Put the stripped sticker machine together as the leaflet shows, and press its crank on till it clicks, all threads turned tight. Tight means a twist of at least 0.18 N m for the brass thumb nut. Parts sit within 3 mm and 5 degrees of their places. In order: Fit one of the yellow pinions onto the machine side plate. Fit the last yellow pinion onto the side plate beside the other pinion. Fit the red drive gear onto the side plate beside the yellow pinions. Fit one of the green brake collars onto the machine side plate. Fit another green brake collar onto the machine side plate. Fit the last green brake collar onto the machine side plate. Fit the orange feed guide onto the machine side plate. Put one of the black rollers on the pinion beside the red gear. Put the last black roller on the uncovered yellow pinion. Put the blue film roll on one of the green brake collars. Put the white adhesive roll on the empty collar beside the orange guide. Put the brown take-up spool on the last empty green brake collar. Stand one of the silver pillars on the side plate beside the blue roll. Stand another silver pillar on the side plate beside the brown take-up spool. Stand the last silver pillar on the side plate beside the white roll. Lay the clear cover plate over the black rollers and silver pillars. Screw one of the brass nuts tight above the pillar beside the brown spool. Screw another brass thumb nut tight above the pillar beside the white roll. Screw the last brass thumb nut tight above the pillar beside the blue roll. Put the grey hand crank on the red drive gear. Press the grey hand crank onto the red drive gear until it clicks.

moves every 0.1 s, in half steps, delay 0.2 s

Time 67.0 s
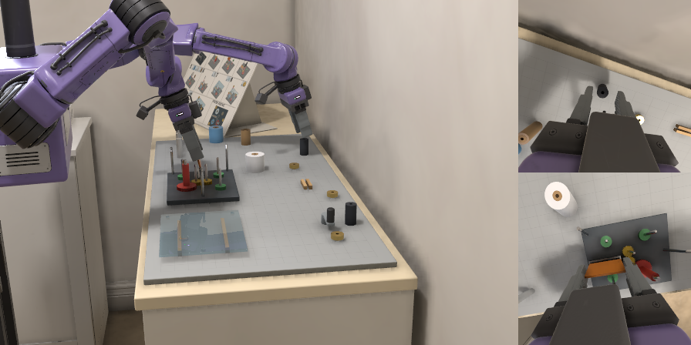C518 R457618652532595499511496401067e440526579 L525620704530595508526500403042e426555706

R502518502 L504546504
R498508502 L502530502
R494504504 L500512500
R494504504500500504500
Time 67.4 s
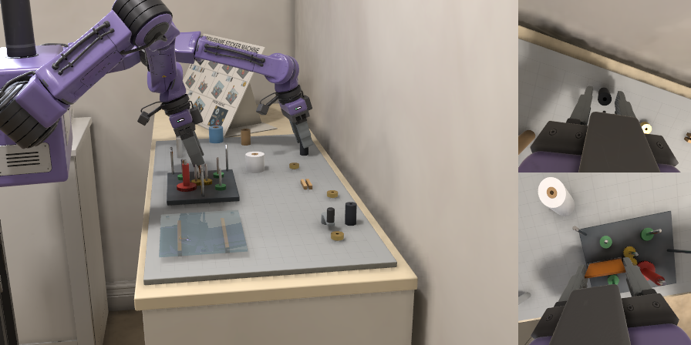C518 R458622652532595499510496401067e441527580 L526628705529595508526500404042e427560706

R496504504500500508500
R502502504501500516500
R502502502503498524500
R504502500505498528500
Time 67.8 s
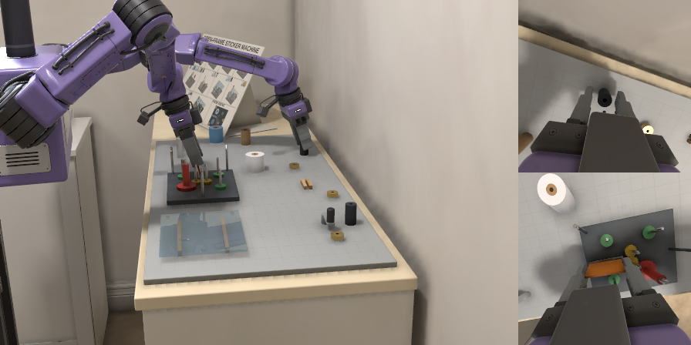C518 R457622652530595499510495401067e441528581 L526629705530595508526500403042e428561706

R506504500504500530500e530540470
R506504500503500524500
R504504498501500516500
R502504498
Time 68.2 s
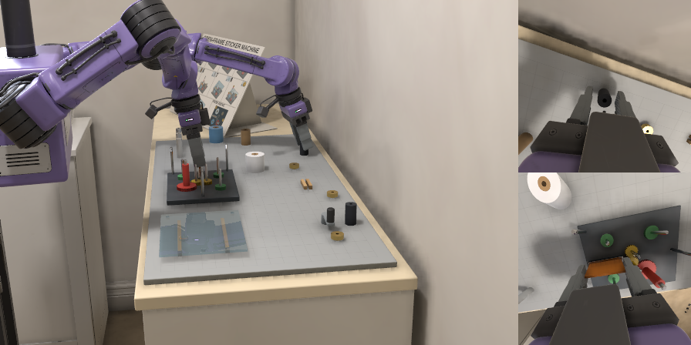C518 R458623652515599500511498401067e445532577 L526629705530595508526500403042e428561706

R502504498
hold
hold
hold
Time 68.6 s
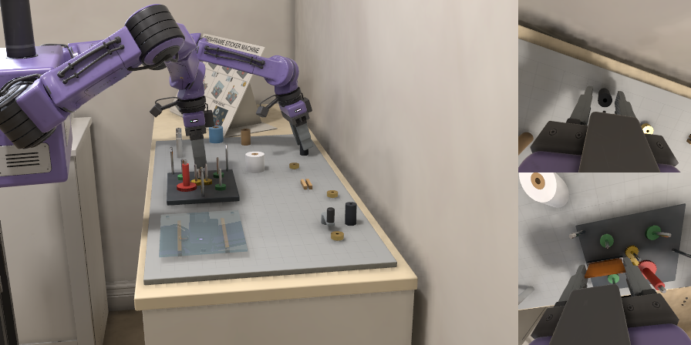C518 R459623652510600501512499401067e447535575 L526629705530595508526500404042e427561706

R500504500
R500508500
hold
hold
R500502500
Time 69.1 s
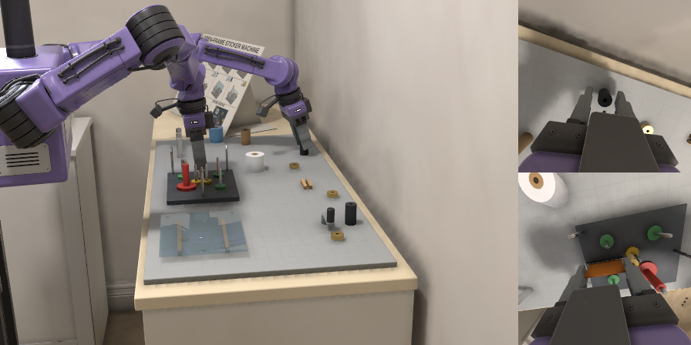C518 R459624652510600501512499401067e447536575 L526629705530595508526500403042e427561706

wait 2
R500502500500500500511 L500500500500500500470
hold
R500500500
hold
